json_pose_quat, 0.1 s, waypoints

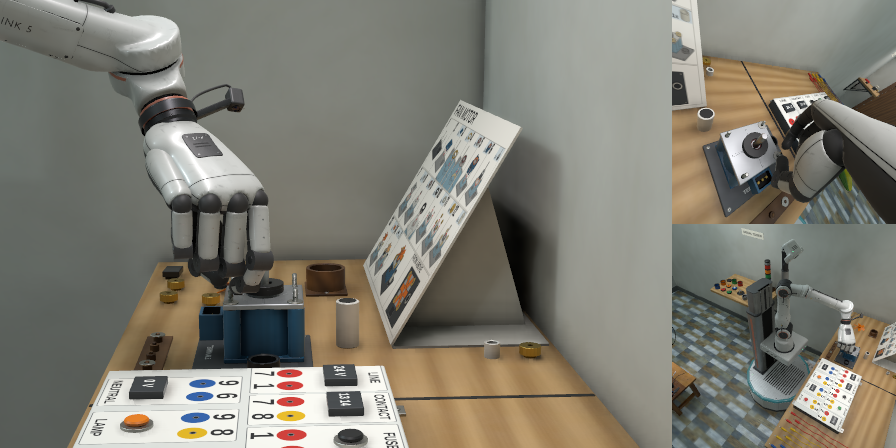R 510 99 90, 0 0 -100, 64 -77 0, 5, tips 24 47 155, 26 83 157, 9 62 93, -14 59 83, -31 58 75. Base. Camera 672 -1046 390, -4 98 -19, 100 4 0
{"arm": {"position": [0.510, 0.099, 0.090], "rotation": [0.001, -0.940, -0.340, 0.000], "gripper": 0.005, "thumb": [0.024, 0.047, 0.155], "index": [0.026, 0.083, 0.157], "middle": [0.009, 0.062, 0.093], "ring": [-0.014, 0.059, 0.083], "little": [-0.031, 0.058, 0.075]}, "base": [0.000, 0.000, 0.000]}

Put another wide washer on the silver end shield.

{"arm": {"position": [0.507, 0.098, 0.099], "rotation": [-0.001, -0.940, -0.342, -0.002], "gripper": 0.010, "thumb": [0.024, 0.042, 0.155], "index": [0.025, 0.089, 0.157], "middle": [0.009, 0.062, 0.100], "ring": [-0.015, 0.060, 0.087], "little": [-0.031, 0.059, 0.078]}, "base": [0.000, 0.000, -0.001]}
